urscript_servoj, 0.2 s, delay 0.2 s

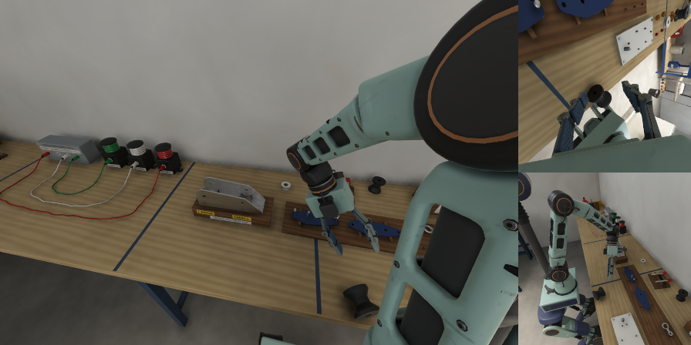R joints -5 13 14 123 -31 77 44, 320 -40 146, -26 -57 -78, -6 -79 60, 78. Torso joints 269. Base. Camera 3 152 616, 76 15 -64, 20 -98 0
servoj([-0.0930, 0.2274, 0.2483, 2.1381, -0.5331, 1.3451, 0.7712])
rq_move(111)
set_torso([0.269])
set_base([0.000, 0.000, 0.0000])

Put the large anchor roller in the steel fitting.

servoj([-0.0719, 0.1913, 0.1974, 2.1525, -0.4743, 1.3123, 0.9837])
